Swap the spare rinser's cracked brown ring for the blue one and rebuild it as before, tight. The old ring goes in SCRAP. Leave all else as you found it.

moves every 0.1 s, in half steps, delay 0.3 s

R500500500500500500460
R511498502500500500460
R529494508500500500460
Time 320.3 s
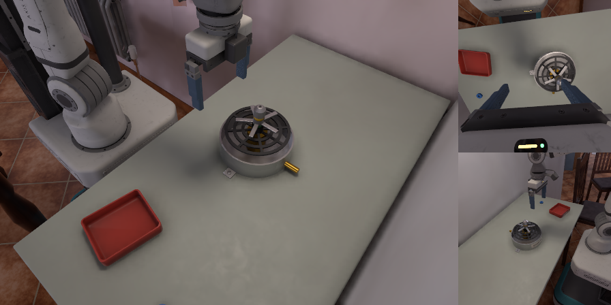C552 R497594365500600501567500574110e412519399

R555494514500500500460
R579496518500500500460
R590510520500500500461
R584526519
R562534515
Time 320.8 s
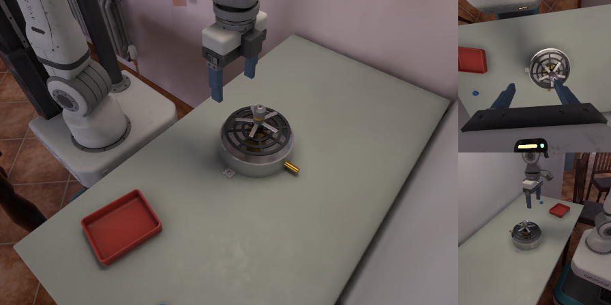C552 R505593367500600500567500574078e417519397

R537534509
R518524505
hold
hold
hold
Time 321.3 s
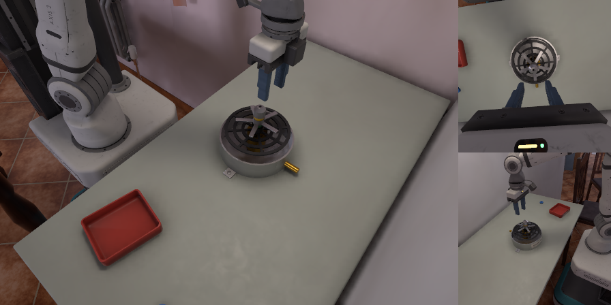C552 R522600371499600500567500574043e433522393

hold
R487514509
R475530516
R477550515
R487564509500498500500
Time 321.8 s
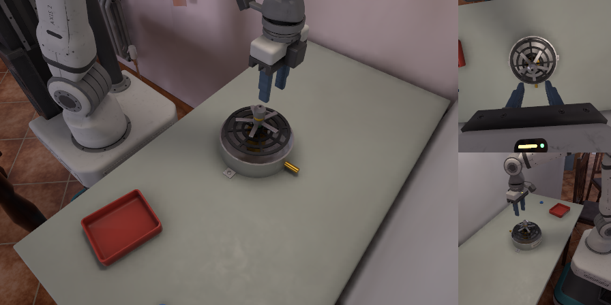C552 R522601371500600500567500574043e434522393

R495562503
R498548501500498500460
R500528500500500500460
R500510500500500500460
R500500500499500498466
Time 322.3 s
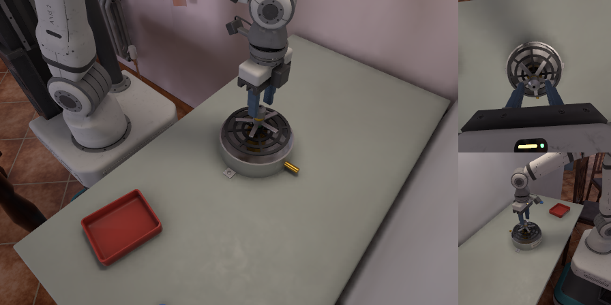C552 R518614374500600500566500575043e433522394

hold
R501498502500500500500
hold
hold
hold
R501498502500454500500
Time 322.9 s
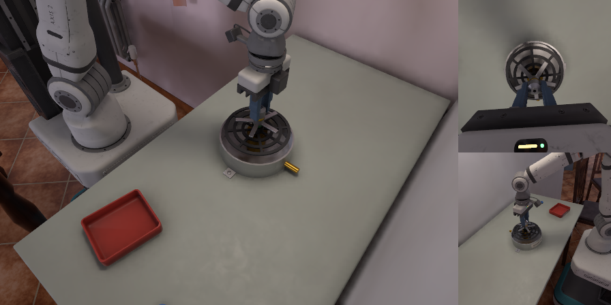C552 R518618374500600500566500575026e434522394

R501498502500408500500
R501498502498390501500
R501498502498390501500
R501498502498390501500
R501498502498388501500
R501498502498388501500
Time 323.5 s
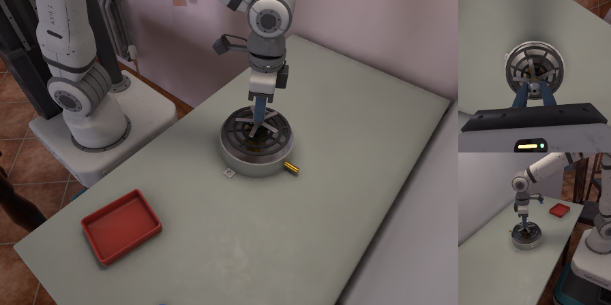C552 R518618374500600500508500600026e434522394

R501498502498390501500
R501498502500390500500
R501498502500388500500
R500498500500388500500
R500498500500390500500
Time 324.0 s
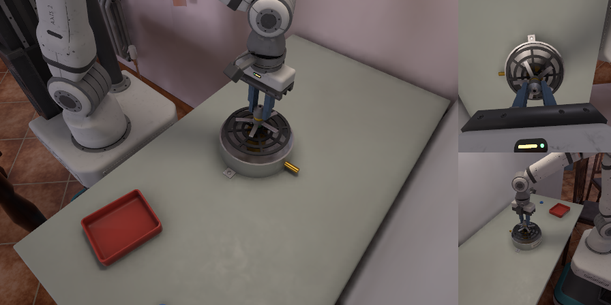C552 R518618374500600500419500558026e434522394

R500498500498390501500
R502498499498390501500
R502498499498390501500
R502498499498396501500
R503498501498428501500
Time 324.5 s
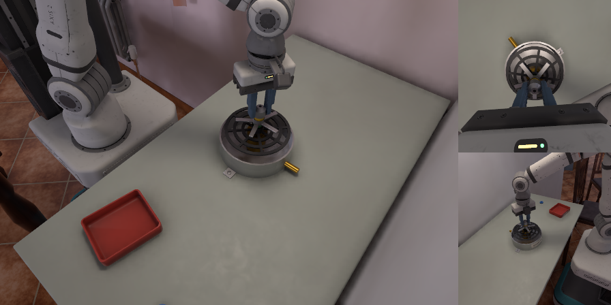C552 R518618374500600500405500469026e434522394

R503498501500464500500
R503498501500486500500
hold
hold
R503500501500502500510
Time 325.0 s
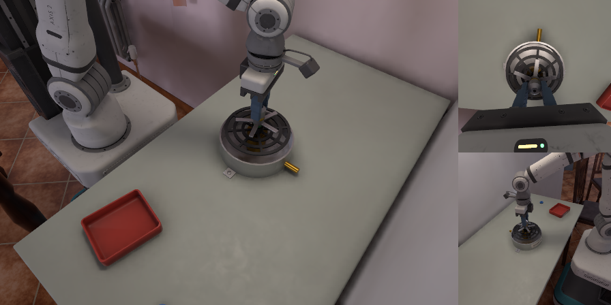C552 R517618374500600500452500412026e434522394

R503500501500502500509
hold
R500500500500508500500
R498498501500546500500
R498498501500586500500
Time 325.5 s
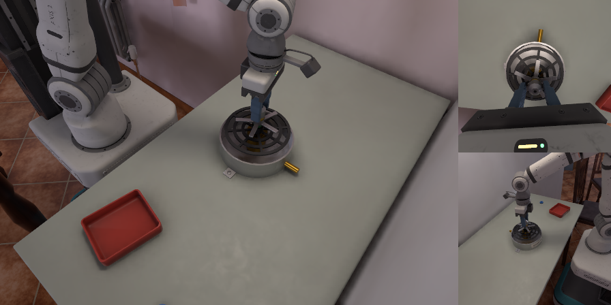C552 R518618374500600500454500411036e434522394

R499498498500604500500
R499500498500608500500
R500500500500608500500
R500500500500608500500
R500500500500608500500
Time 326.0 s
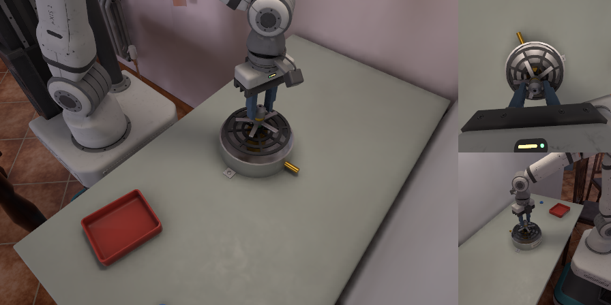C552 R518617374500600500410500456035e434522394

R500500500500608500500
R500500500500608500500
R500500500499608498500
R500498500499608498500
R500498500502608499500
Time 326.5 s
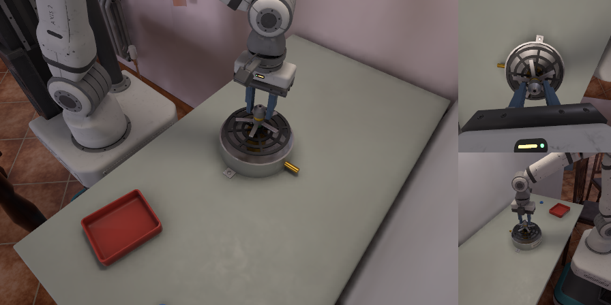C552 R518618374500600500416500554035e434522394

R500500500502608499500
R499500498500610500500
R500500500500610500500
R500500500500608500500
R500500500500608500500
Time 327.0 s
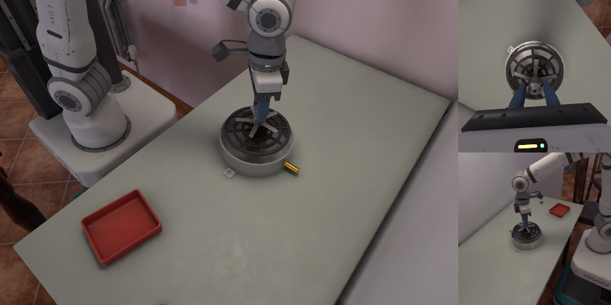C552 R518618374500600500502500600035e434522394

R500500500500608500500
R500500500499608498500
R500500500499608498500
R500498500502608499500
R500498500502608499500
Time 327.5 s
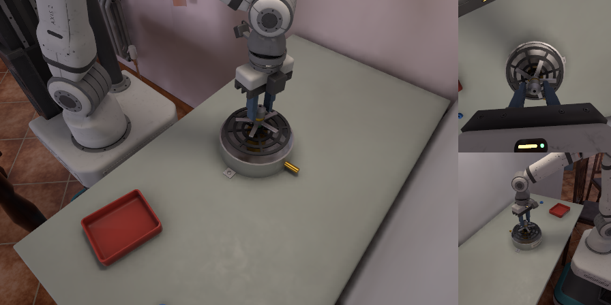C552 R518618374499600500581501559035e435522394

R500500500499608498500
R498500501499608498500
R500500500500608500500
R500500500500608500500
R500500500500608500500
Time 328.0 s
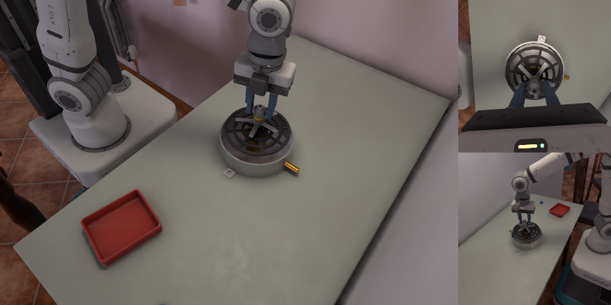C552 R518618374500600500588500453035e434522394

R500498500501602497465
R500500500499572498500
R500500500500536500500
R500500500500514500500
hold
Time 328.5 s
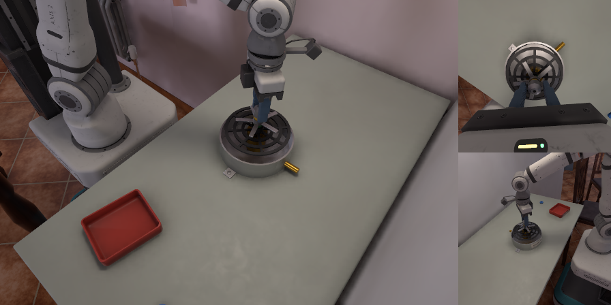C552 R518617374500600500511500401030e434522394

hold
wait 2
R500500500500454500500
R500500500500408500500
R500500500500392500500
R500500500501392502500
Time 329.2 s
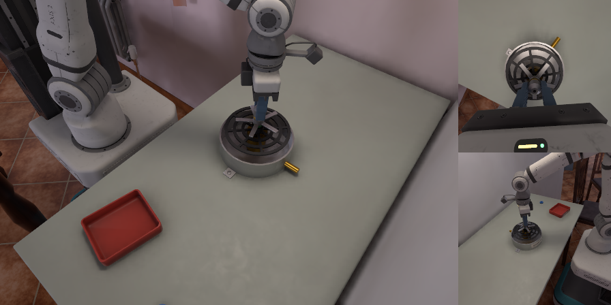C552 R518617374500600500501500400026e434522394

R500498500499392503500
R500498500498392501500
R500498500500392500500
R500498500501392502500
R500498500501392502500
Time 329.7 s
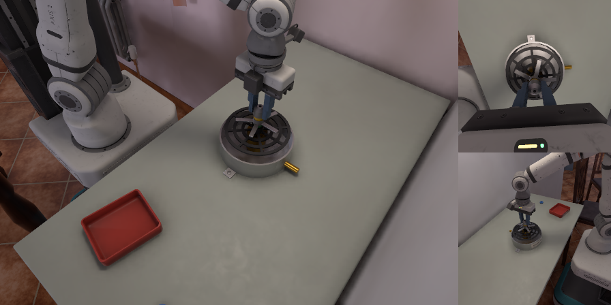C552 R518617374500600500582500442026e434522394

R500498500498390501500
R500498500498390501500
R500498500499392503500
R500498500499392503500
R500498500498392501500
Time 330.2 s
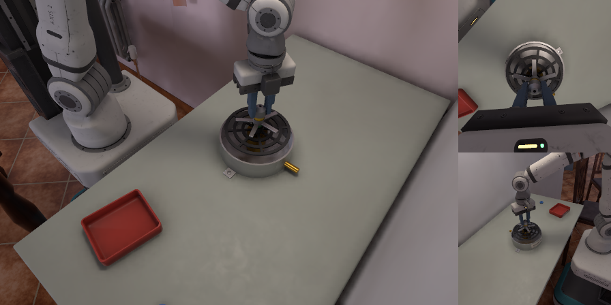C552 R518617374500600500592500540026e434522394

R502498499498392501500
R500498500498392501500
R500498500498390501500
R500498500498390501500
R500498500498392501500
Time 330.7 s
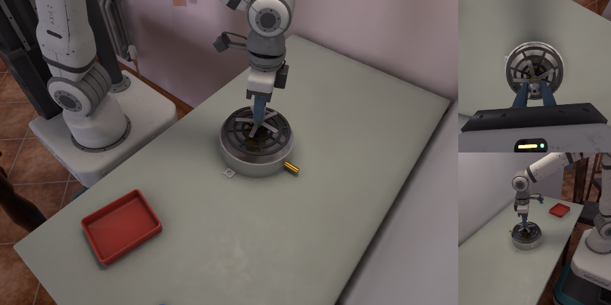C552 R518617374500600500514500599026e434522394

R500498500500392500500
R501498502500392500500
R501498502500392500500
R501498502500392500500
R500498500500392500500
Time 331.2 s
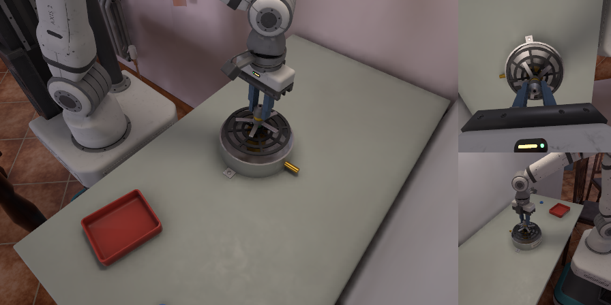C552 R518617374500600500423500564026e434522394

R500498500500392500500
R500498500500390500500
R500498500498390501500
R500498500498398501510
R500498500498430501509
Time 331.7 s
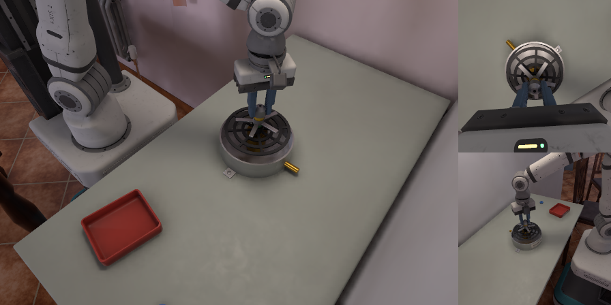C552 R518617374500600500405500468026e434522394

R500498500500464500500
R500498500500486500500
R500500500
hold
hold
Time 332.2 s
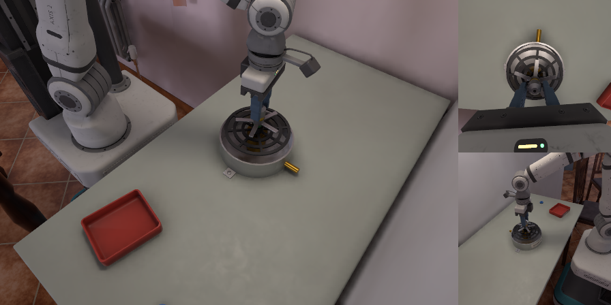C552 R518617374500600500451500413034e434522394

hold
hold
R500500500500546500500
R500500500500592500500
R500500500500606500500
R498500501500608500500
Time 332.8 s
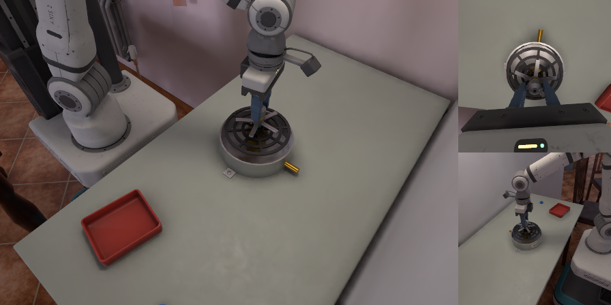C552 R518617374500600500450500413035e434522394

R500500500500608500500
R500500500500608500500
R500500500500608500500
R500500500500608500500
R500500500500608500500
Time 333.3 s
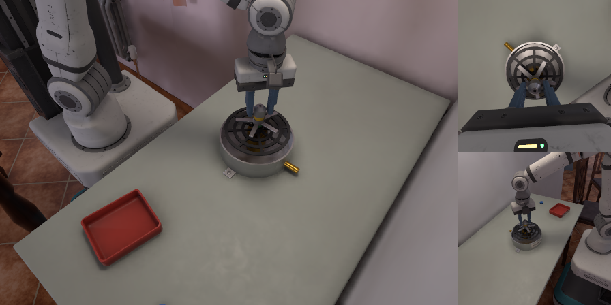C552 R518617374500600500401500485035e434522394

R500500500499608498500
R500498500499608498500
R500498500502610499500
R500500500502610499500
R499500498500608500500
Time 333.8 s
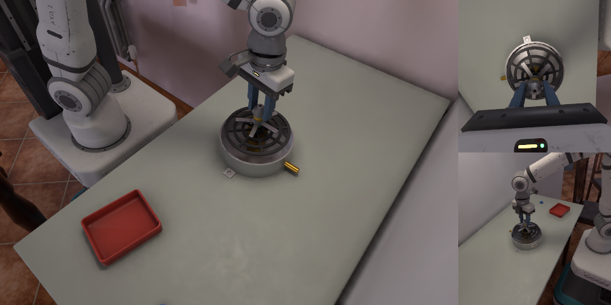C552 R518617374500600500436500576035e434522394

R498500501500608500500
R500500500500608500500
R500500500500608500500
R500500500500608500500
R500500500499608498500
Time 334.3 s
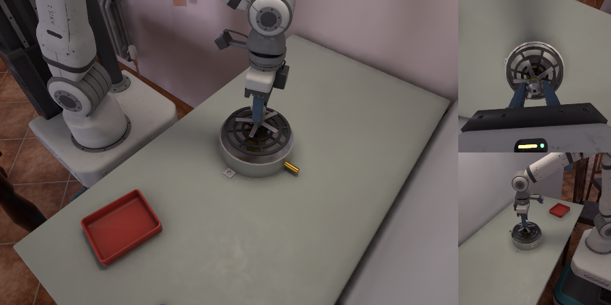C552 R518617374500600500542500591035e434522394

R500500500499608498500
R500498500501608497500
R500500500502608499500
R500500500500608500500
R500500500500608500500
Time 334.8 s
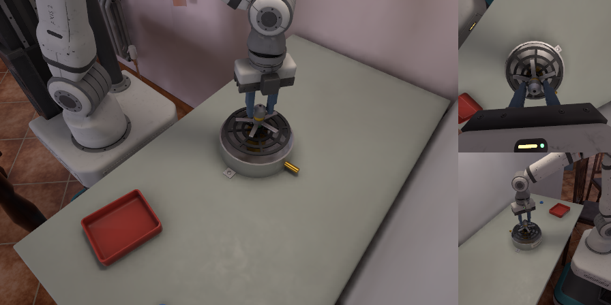C552 R518617374500600500599500512035e434522394

R500498500499608498500
R500498500499610498500
R500500500502608499500
R500500500502602499465
R500500500500572500500
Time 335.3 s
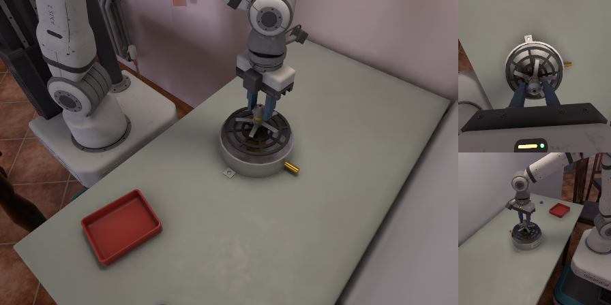C552 R518617374500600500562500422035e434522394

R498500501500536500500
R500500500500512500500
hold
hold
hold
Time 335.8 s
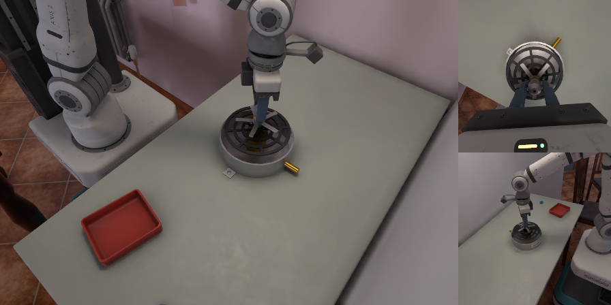C552 R518617374500600500501500400029e434522394

hold
R500500500500456500500
R500498500500410500500
R500498500500392500500
R500498500500392500500
R500498500498392501500
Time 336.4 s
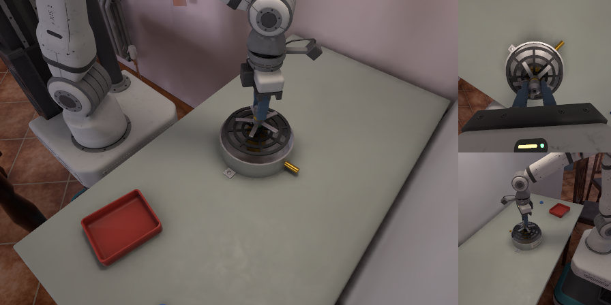C552 R518617374500600500514500401026e434522394

R500498500498392501500
R500498500500392500500
R500498500500392500500
R500498500500392500500
R500498500500390500500
